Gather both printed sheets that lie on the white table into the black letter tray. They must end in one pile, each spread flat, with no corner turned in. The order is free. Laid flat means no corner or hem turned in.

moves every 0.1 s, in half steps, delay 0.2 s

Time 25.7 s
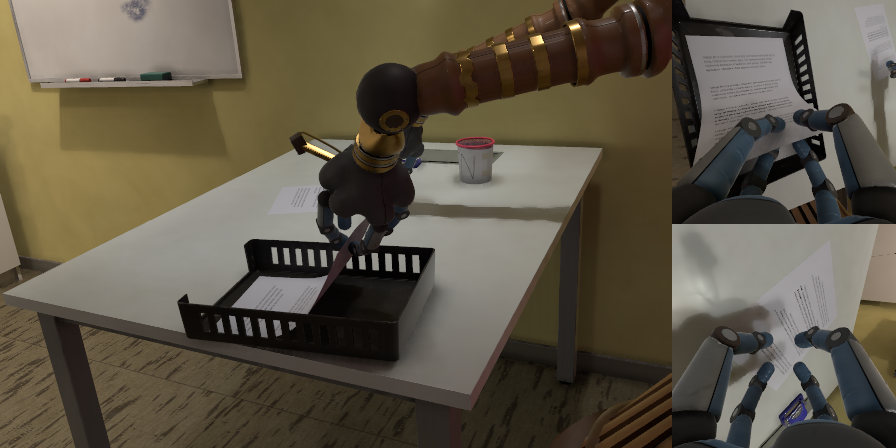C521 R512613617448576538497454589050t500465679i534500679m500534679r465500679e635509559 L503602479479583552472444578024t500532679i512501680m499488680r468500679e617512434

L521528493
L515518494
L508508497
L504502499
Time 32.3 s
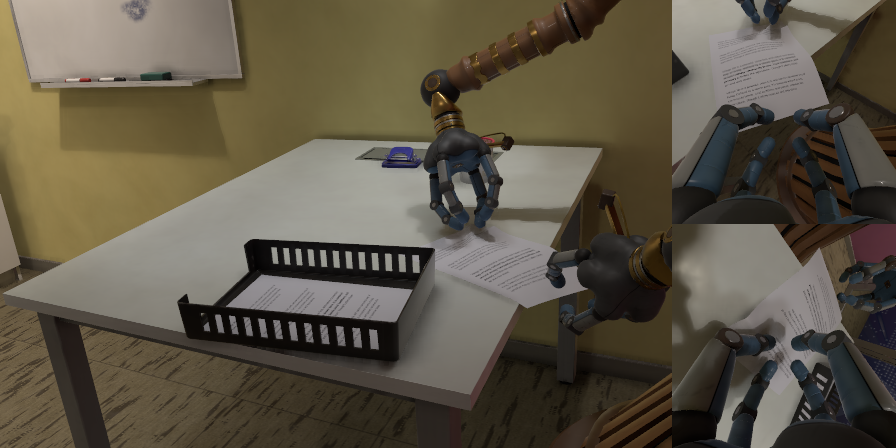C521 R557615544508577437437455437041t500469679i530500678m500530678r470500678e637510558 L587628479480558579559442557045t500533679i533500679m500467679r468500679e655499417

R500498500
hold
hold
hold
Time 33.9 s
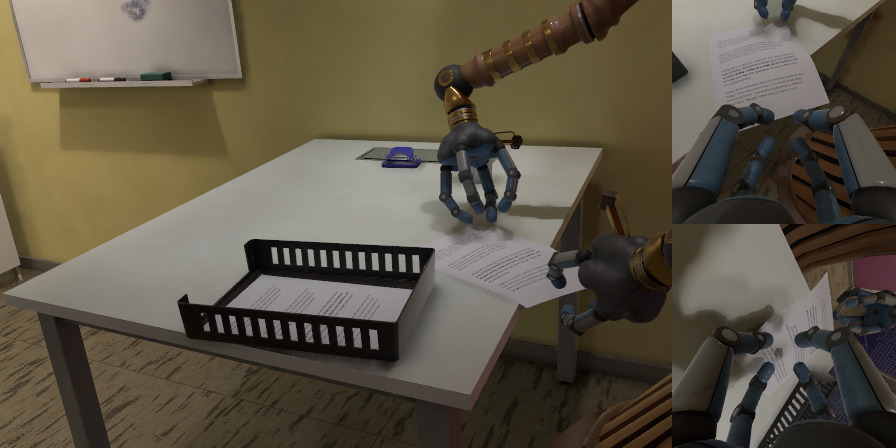C521 R565617547508576436453446430050t500465679i534500679m500534679r465500679e641511557 L588629479480558579559442557045t500533679i533500679m500467679r468500679e654499417

R500520500
R502516500
R502508500
Rt500496502
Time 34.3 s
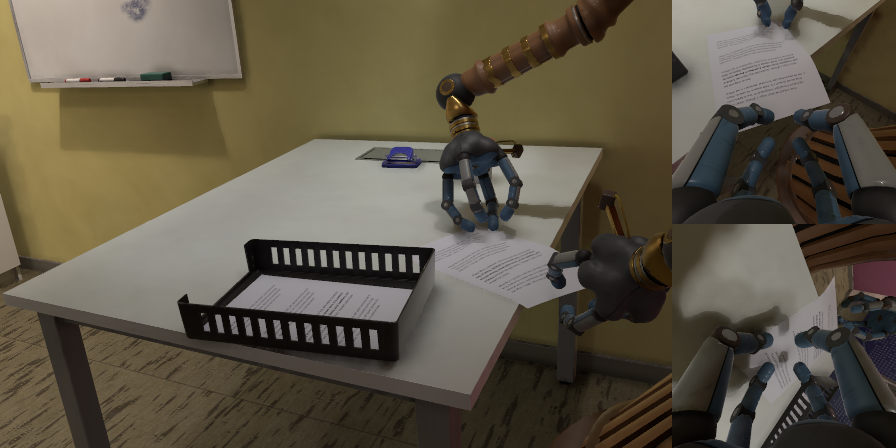C521 R565621548509576436454446430047t500468678i534500679m500534679r465500679e639510559 L587629479480558579559442557045t500533679i533500679m500467679r468500679e654499417

Rt500494502
Rt500493502
R500492498t500492503
R500480498t500492503
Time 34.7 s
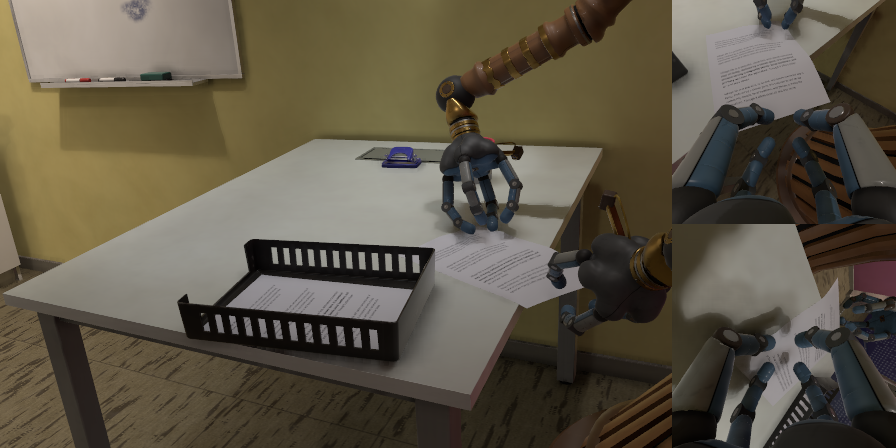C521 R565622548509576436454446429046t500469677i534500679m500534679r465500679e639510559 L587629479480558579559442557045t500533679i533500679m500467679r468500679e654499417

R495468493t500494503
R488462488t500501500
R483468484t500503499
R486476486
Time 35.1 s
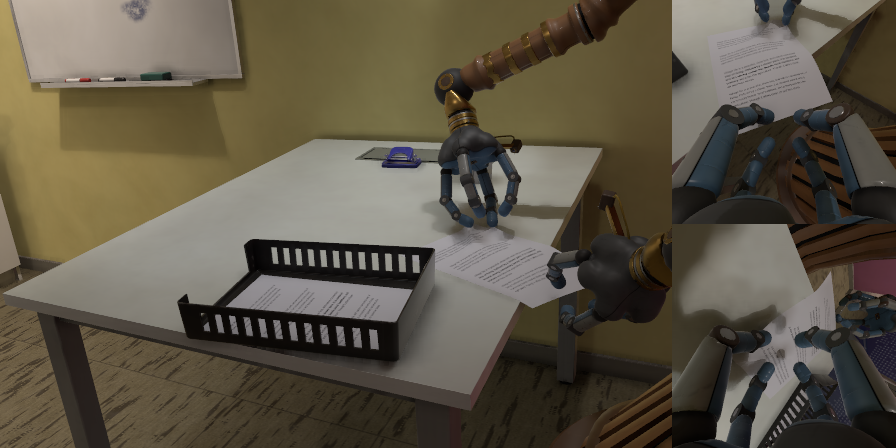C521 R564616547508577436454446429053t500462680i534500679m500534679r465500679e642511557 L587629479480558579559442557045t500533679i533500679m500467679r468500679e654499417

R491486493t500502499
hold
hold
hold
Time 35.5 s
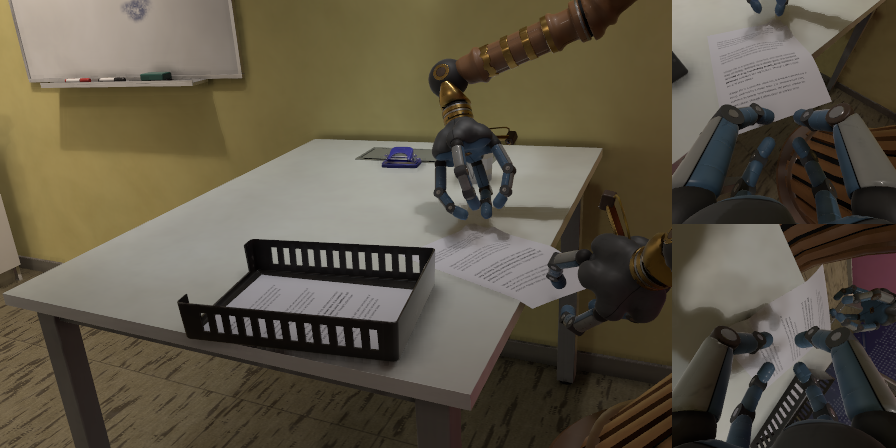C521 R561613545509577436454446429050t500465679i534500679m500534679r465500679e641511557 L587629479480558579559442557045t500533679i533500679m500467679r468500679e654499417

R511508506
R520518511
R520524513
R518528509
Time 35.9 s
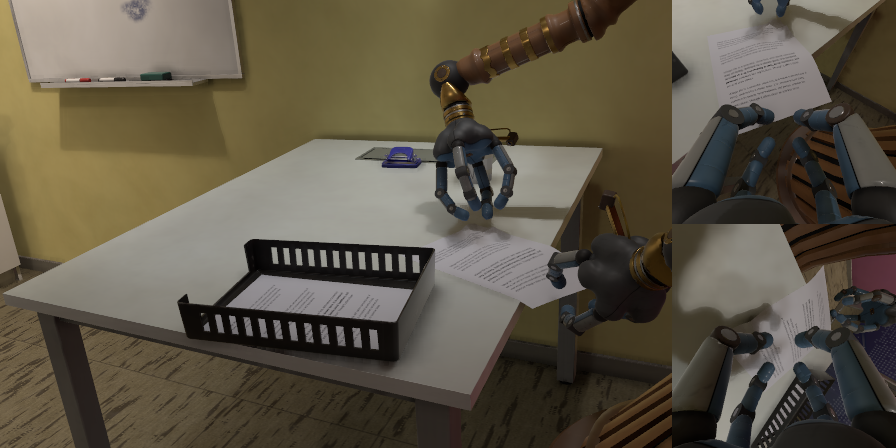C521 R563615546508576436454446430050t500465679i534500679m500534679r465500679e642511557 L587629479480558579559442557045t500533679i533500679m500467679r468500679e654499417

R511526506
R504524501
R502522500
R502518500
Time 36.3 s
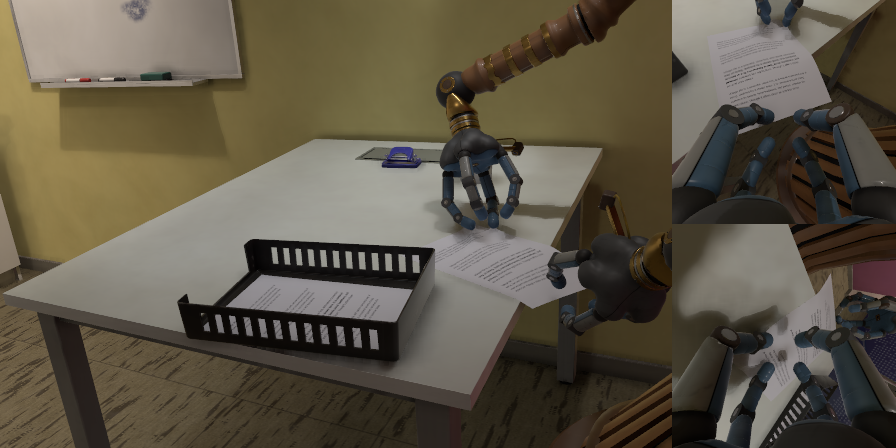C521 R565621548509576436454446430048t500467678i534500679m500534679r465500679e639510558 L587629479480558579559442557045t500533679i533500679m500467679r468500679e654499417

R502512498t500496502
Rt500493504
Rt500490505
Rt500489505r500499500
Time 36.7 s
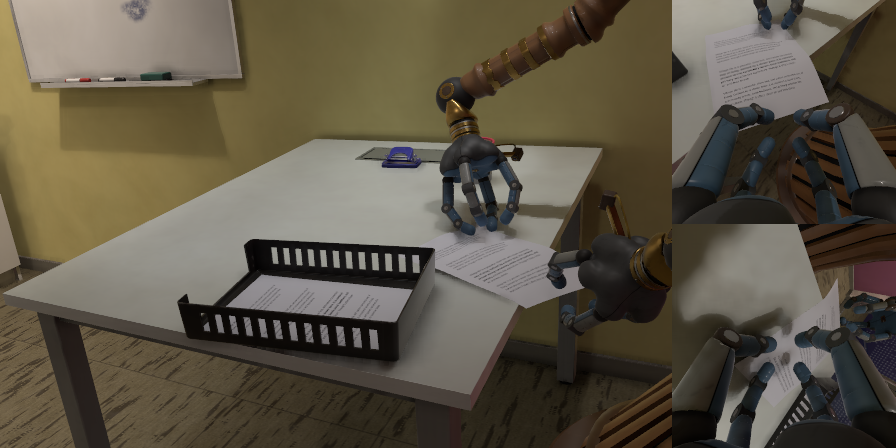C521 R565622548509576436454446429043t500472676i534500679m500534679r465501679e638510559 L588629479480558579559442557045t500533679i533500679m500467679r468500679e654499417

Rt500487505
R501504496t500485506
R502498498t500484506
R502488498t500483506
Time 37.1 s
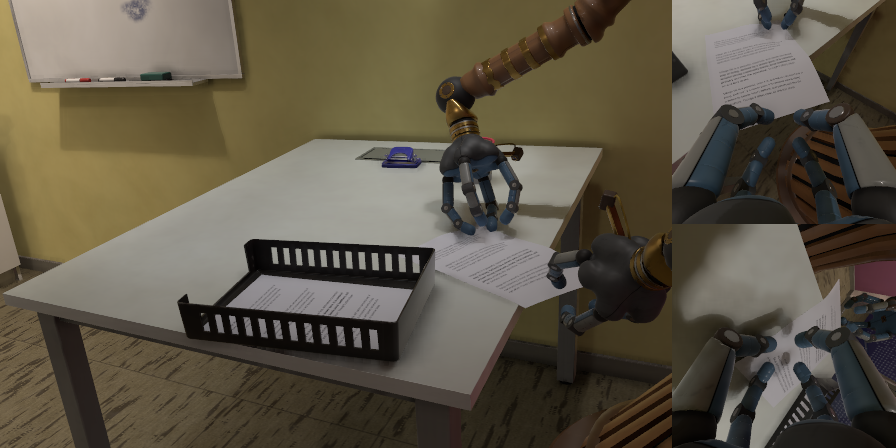C521 R565622548509577436454446429043t500472676i534500679m500534679r465500679e638510559 L587629479480558579559442557045t500533679i533500679m500467679r468500679e654499417

R504480497t500484506
R499476496t500487504
R491472493t500493502
R484470488t500503499
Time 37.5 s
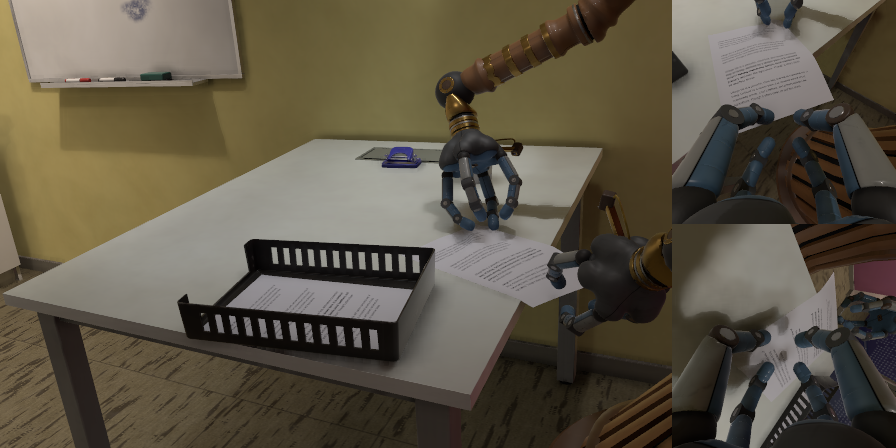C521 R565618548508577436454446429059t500456682i534500679m500534679r465500679e641511558 L587629479480558579559442557045t500533679i533500679m500467679r468500679e654499417

R484474488t500510497
R487480492t500510497
R493488495
hold
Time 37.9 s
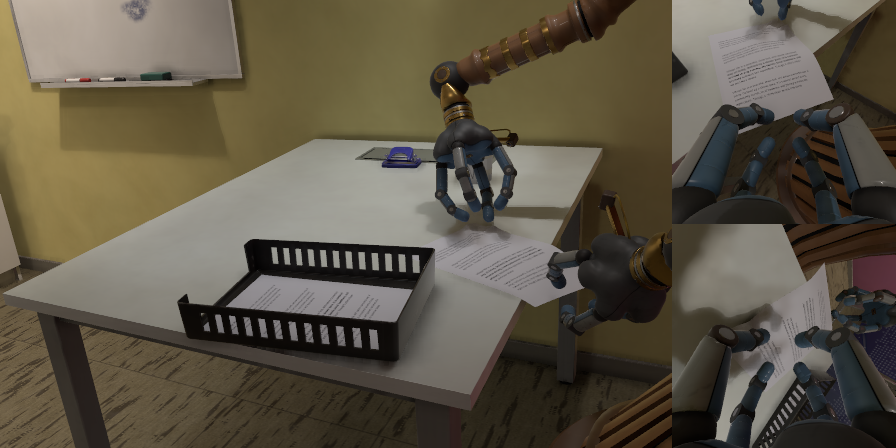C521 R561613546509577436454446429052t500463680i534500679m500534679r465500679e641511557 L587629479480558579559442557045t500533679i533500679m500467679r468500679e654499417

hold
hold
R495490521507500505500 L505508505503502506500
R486480545515502508500 L510516511506506511500
R479470564522504511500 L512522514507506517500
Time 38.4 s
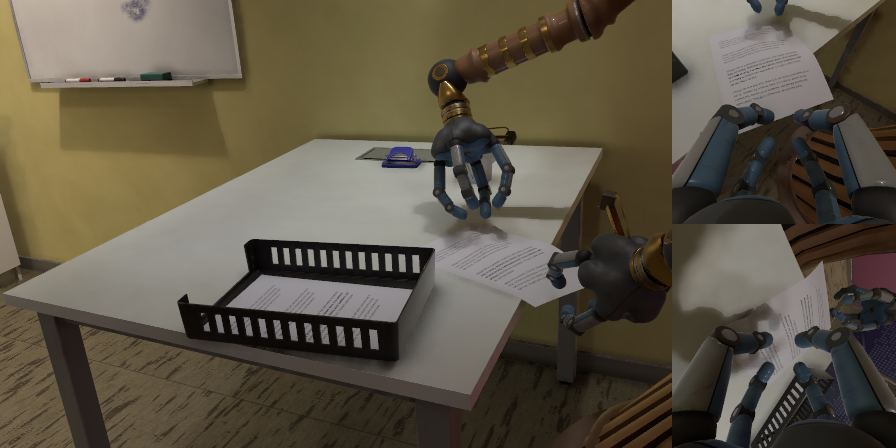C521 R561612546508577436454446429051t500465679i534500679m500534679r465500679e642511557 L587629479480557579559442557045t500533679i533500679m500467679r468500679e654500418

R475464577526504514500 L513526518507506521500
R476462581528502514500 L513522520507506519500
R474462581528502514500 L510516523504506516500
R474462581528504514500 L504506526501506510500
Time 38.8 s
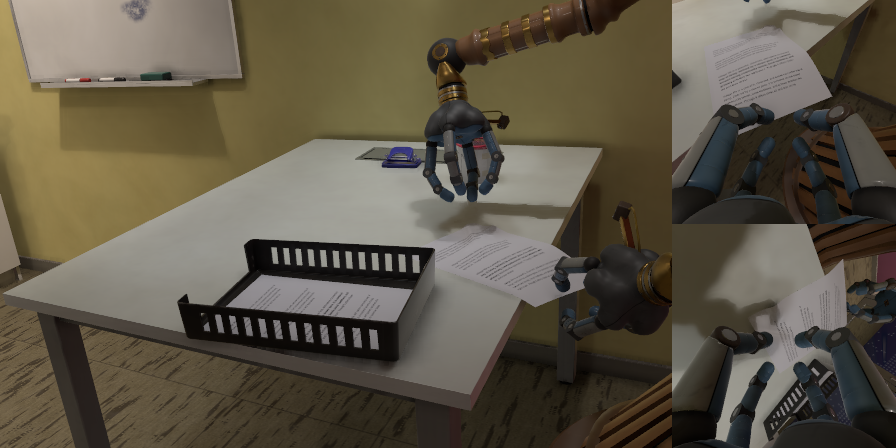C521 R556606561499587451457455422050t500465679i534500679m500534679r465500679e646512555 L590634483476550583569448551045t500533679i533500679m500467679r468500679e647504425

R476464581528504514500 L496498529
R476464581529504516500 L494494529
R474464581529504516500 L494492527500500500500
R473464579528504514500 L496492525
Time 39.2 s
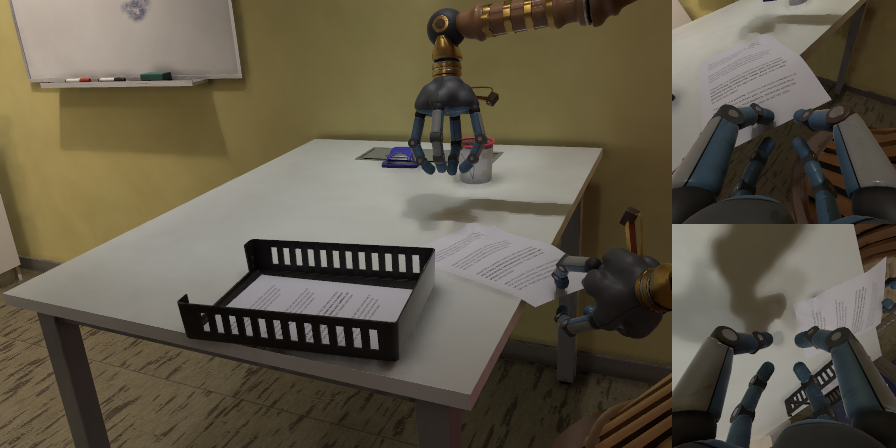C521 R549598580489595470459468415050t500465679i534500679m500534679r465500679e649512555 L590635489476547585573452548045t500533679i533500679m500467679r468500679e645505428

R477466572526504512500 L495492523
R482476553520502511500 L495492519499498496500
R489484532513502508500 L496490515499496492500
R496492515509502503500 L499486508498492486500
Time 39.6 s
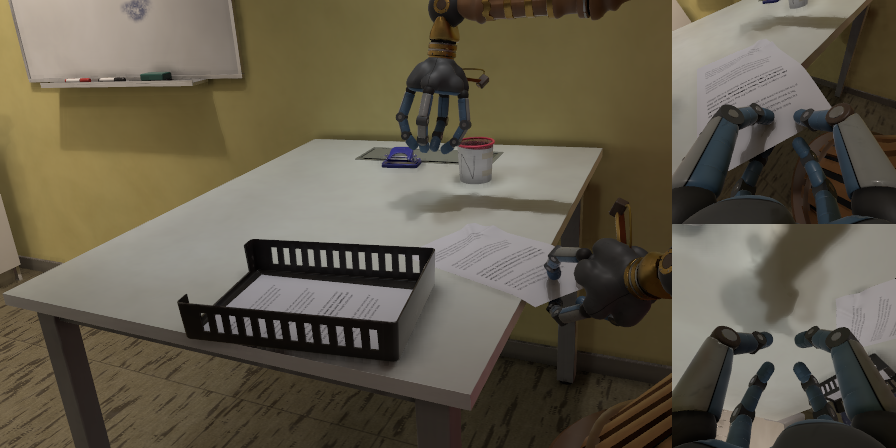C521 R543591598478597490459481411050t500465679i534500679m500534679r465500679e649512555 L588633495476548585572451548045t500533679i533500679m500467679r468500679e647505428

L500484502497488480500e527486478
L502484502497488478500
L500486502497490482500
L500492500499494490500
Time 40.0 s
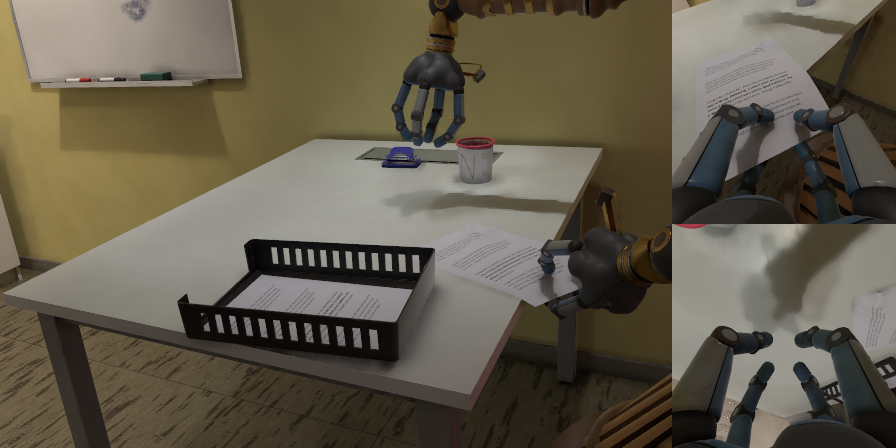C521 R542590601476597493459484410050t500465679i534500679m500534679r465500679e649512555 L588631496476552582563444554045t500533679i533500679m500467679r468500679e652502424

hold
hold
hold
Li492500501m500508501
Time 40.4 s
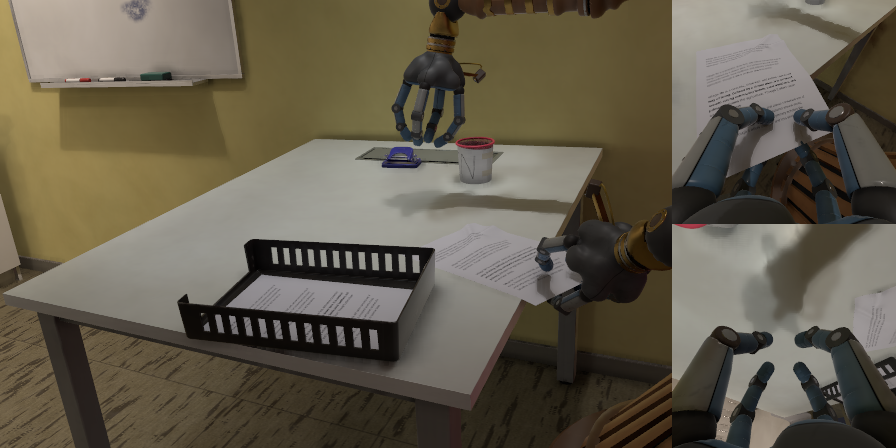C521 R542590601476597494459484410050t500465679i534500679m500534679r465500679e649512555 L588629497477555580557441557045t500533679i533500679m500467679r468500679e653501423

hold
Li492500500m500508500
Li492500500m500508500
Li492500500m500508500
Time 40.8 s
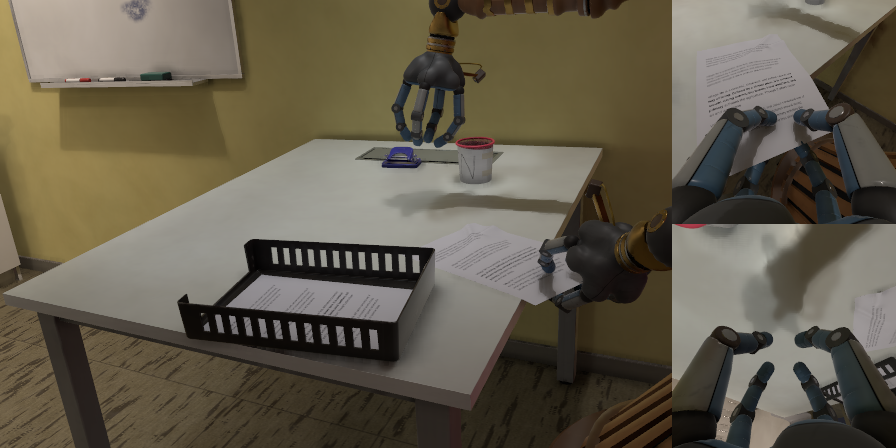C521 R542590600476597494459484410050t500465679i534500679m500534679r465500679e650512555 L588629497477555581557441557038t500533679i525500680m500475680r468500679e653501423

Li492500500m500508500
Li492500499m500508499
Li492500499m500508499
Li493500499m500507499
